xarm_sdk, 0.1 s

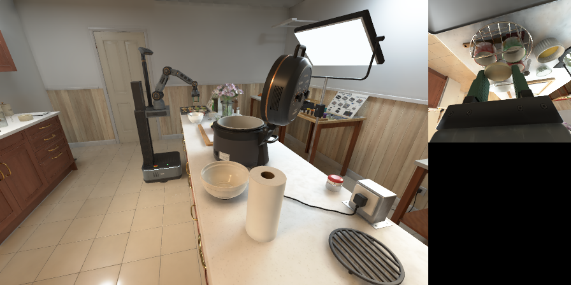R 492 -213 169, -2 -33 -94, 100 -6 0, 45. Base. Camera 204 -2320 545, 21 89 -40, 97 -24 -1
arm.set_servo_cartesian([492.0, -213.0, 168.7, 179.7, 19.5, 86.5])
arm.set_gripper_position(408)
base.move(0.0, 0.0, 0.0)

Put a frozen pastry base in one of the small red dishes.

arm.set_servo_cartesian([506.5, -265.9, 153.1, 179.6, 20.2, 86.0])
arm.set_gripper_position(391)
